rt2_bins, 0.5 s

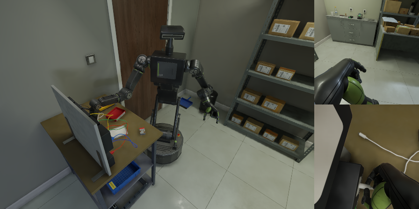R 584 -500 41, 67 12 -74, -51 -64 -57, 0, tips 16 35 106, 19 56 108, 7 45 63, -10 43 56, -22 41 51. L 352 397 139, 66 -7 -75, -11 -99 0, 54, tips 15 0 125, 15 -94 126, 7 -44 74, -10 -40 66, -21 -39 59. Base. Camera 1267 158 909, -79 -15 -60, -21 98 3

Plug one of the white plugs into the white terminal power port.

0 127 128 127 128 128 128 244 126 111 136 125 146 136 127 127 134 128 126 132 128 127 132 128 128 128 128 128 128 111 128 128 128 128 128 128 128 128 128 128 128 128 128 128 128 128 128 128
